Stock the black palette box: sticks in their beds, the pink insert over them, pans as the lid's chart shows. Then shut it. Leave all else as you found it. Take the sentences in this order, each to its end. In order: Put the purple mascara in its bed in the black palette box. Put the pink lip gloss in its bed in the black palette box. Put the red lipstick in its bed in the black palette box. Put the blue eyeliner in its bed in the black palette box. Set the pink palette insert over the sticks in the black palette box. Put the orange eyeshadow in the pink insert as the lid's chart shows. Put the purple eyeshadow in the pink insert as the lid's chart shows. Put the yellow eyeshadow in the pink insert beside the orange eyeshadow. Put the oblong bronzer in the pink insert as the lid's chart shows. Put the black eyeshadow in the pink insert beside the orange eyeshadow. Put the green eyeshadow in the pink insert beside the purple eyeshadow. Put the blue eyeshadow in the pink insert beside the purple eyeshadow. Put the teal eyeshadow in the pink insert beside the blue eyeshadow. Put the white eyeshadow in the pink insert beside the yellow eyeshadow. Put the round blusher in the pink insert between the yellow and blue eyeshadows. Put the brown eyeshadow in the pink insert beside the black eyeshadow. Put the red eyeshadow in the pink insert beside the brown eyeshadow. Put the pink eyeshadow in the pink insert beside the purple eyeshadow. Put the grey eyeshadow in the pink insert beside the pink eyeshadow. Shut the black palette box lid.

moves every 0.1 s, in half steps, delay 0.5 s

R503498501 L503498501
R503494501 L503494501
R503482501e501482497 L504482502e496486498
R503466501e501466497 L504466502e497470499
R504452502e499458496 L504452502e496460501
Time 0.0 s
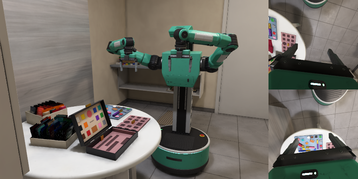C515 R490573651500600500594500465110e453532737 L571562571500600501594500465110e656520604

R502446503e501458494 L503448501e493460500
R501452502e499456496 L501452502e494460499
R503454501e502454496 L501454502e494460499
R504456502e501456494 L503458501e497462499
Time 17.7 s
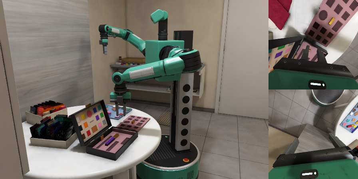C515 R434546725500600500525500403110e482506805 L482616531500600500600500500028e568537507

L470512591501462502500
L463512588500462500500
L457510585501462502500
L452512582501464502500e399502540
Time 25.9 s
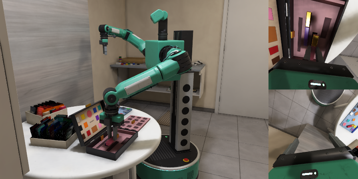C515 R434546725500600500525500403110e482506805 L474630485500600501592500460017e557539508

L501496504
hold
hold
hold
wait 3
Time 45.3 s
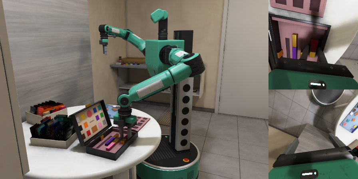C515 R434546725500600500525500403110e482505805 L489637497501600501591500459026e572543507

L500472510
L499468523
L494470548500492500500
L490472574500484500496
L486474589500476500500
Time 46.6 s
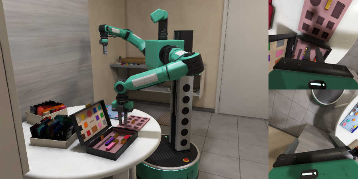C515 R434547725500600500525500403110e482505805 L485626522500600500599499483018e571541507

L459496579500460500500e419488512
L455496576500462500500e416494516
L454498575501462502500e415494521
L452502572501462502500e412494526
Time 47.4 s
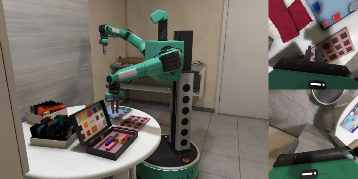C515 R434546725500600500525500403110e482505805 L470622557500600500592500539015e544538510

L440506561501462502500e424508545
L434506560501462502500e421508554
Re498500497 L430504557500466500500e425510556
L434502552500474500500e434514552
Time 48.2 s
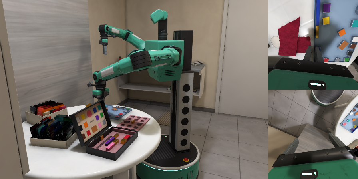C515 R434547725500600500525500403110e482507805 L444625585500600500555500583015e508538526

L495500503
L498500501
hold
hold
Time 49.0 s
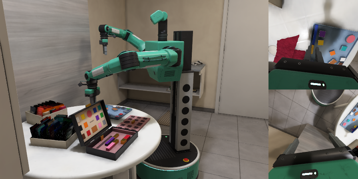C515 R434546725500600500525500403110e482507805 L429626596500600500543500590015e494540538

hold
hold
L502500499
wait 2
L502498499
hold
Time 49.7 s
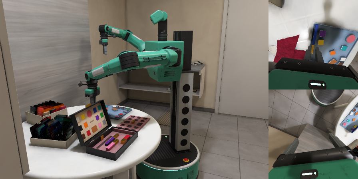C515 R434546725500600500525500403110e482507805 L429626596500600500543500590015e495540538

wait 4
L502516499500500500504
L502534499
L503540498
L503538498
L502530499
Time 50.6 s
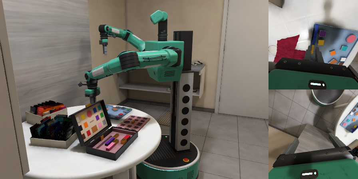C515 R434546725500600500525500403110e482507805 L429626596500600500543500590015e495540538

L502522499
L502510499
L502504499
L502502499
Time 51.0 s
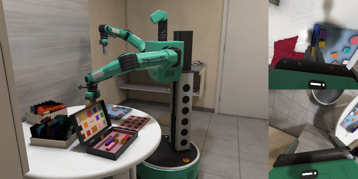C515 R434547725500600500525500403110e482507805 L429632596500600500543500590019e494544538

hold
hold
L503498501500500500496
hold
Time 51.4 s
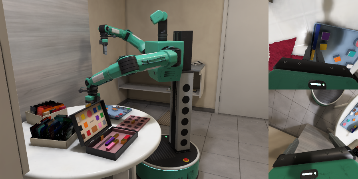C515 R434547725500600500525500403110e482507805 L429638596500600500543500590019e494546539

L502498499500500500496
L502498499
L502498499500500500497
hold
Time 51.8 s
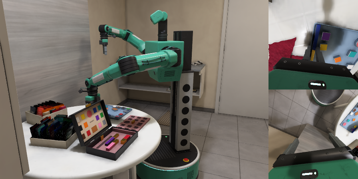C515 R434546725500600500525500403110e482507805 L429638595500600500543500590019e493547539

hold
L503498501501500502497
hold
hold
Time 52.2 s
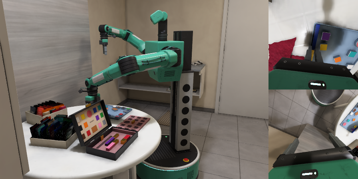C515 R434546725500600500525500403110e482507805 L429638595500600500543500590012e493547539

hold
L502490499
L503480498
L509472496
L519466492
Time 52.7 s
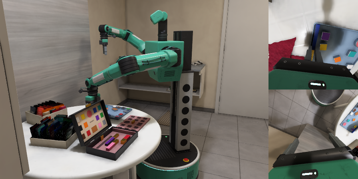C515 R434546725500600500525500403110e482507805 L429638596500600500543500590011e494547539

L545466481500506500500
L573470469499512498500
L588470459500522500500e563476447
L591470452500532500500e574476445
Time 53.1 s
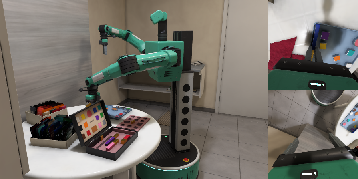C515 R434547725500600500525500403110e482507805 L429635595500600500543500590011e494546539

L590472448500536500500e583482444
L588476445501538497500e586486449
L582478439501540497500
L579480434499540498500
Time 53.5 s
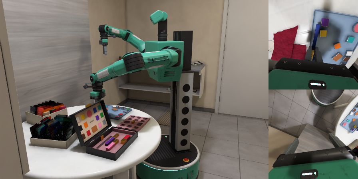C515 R434547725500600500525499403110e482507805 L441629591500600500549500587011e501542532

L571480427500540500500
L565484422499540498500
L557488413499540498500e601502475
L545490409500538500500e594502482
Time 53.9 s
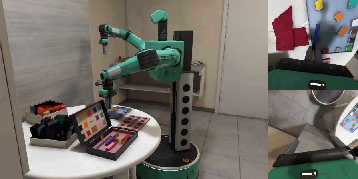C515 R434547725500600500525500403110e482506805 L460623580500600500571500571011e519537519

L532494405499538498500
L520498402499540498500
L506504399499540498500
L494506400498540501500
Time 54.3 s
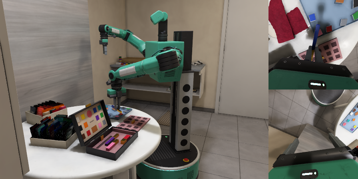C515 R434546725500600500525500403110e482507805 L474619563500600500589500546011e542537510

L483508400498540501500
L477510402500540500500
L469512408500538500500
L461514408498540501500e461492503
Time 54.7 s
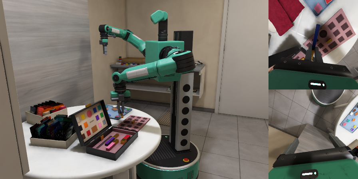C515 R434546725500600500525500403110e482507805 L481619542500600501598500519011e561539507

L454516408497538499500
L450518408498534501500
L454520422498524501500
L459520436498514501500
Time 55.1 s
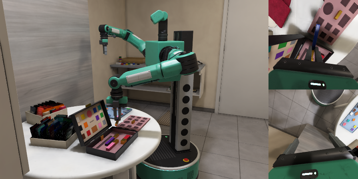C515 R434546725500600500525500403110e482507805 L477621520500600501599500489011e565540507

L473516460498508501500
L486514480
L495510493
L498506501
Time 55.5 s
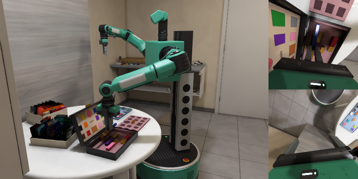C515 R434546725500600500525500403110e482507805 L467626500500600501593500464011e555540508

L499502503
L501500502
hold
hold
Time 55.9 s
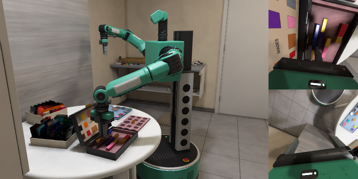C515 R434546725500600500525500403110e482507805 L461630492500600500591500459011e547541509

hold
hold
L502496503
L501496504
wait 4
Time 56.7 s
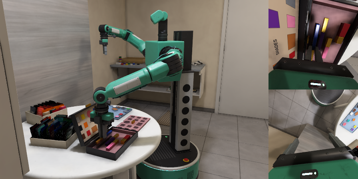C515 R434546725500600500525500403110e482507805 L461631492500600500591500459011e546542509

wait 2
L502508503
L503520505500498500500
L502524503
L501522502
L501516502
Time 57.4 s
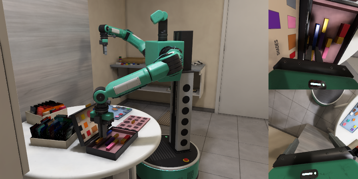C515 R434546725500600500525500403110e482507805 L461631493500600500591500459011e546542509

L503512501
L501508502
L501506502
hold
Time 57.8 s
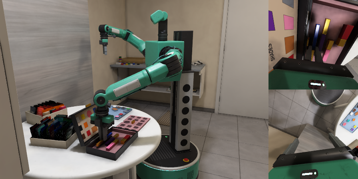C515 R434546725500600500525500403110e482507805 L461635493500600500592500460011e545543510

hold
hold
hold
hold
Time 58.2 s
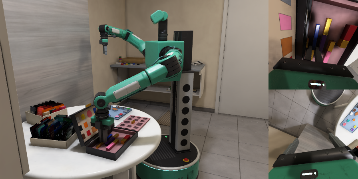C515 R434546725500600500525500403110e482507805 L461637493500600500592500460011e544544510

L501498502
L501492502
hold
L501494502500502500500
L501502502
L501508502
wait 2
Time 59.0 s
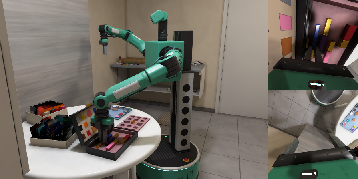C515 R434547725500600500525500403110e482507805 L461637493500600500592500460011e545544510

hold
hold
hold
L502498499
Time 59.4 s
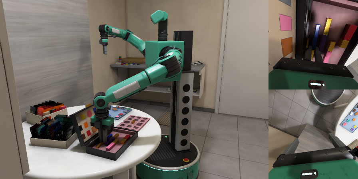C515 R434546725500600500525500403110e482507805 L461637493500600500591500459011e544544510

L502494499e496494501
L502492499e496492501
L503494501500498500500
L504502502
L501508502
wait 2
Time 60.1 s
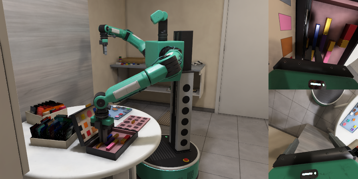C515 R434546725500600500525500403110e482507805 L461637493500600500591500459011e544544510

hold
hold
hold
L503500501500500500505
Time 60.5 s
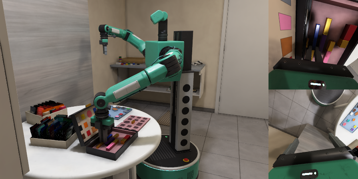C515 R434546725500600500525500403110e482507805 L461638493500600500592500460011e544544510

hold
hold
hold
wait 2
L501490502
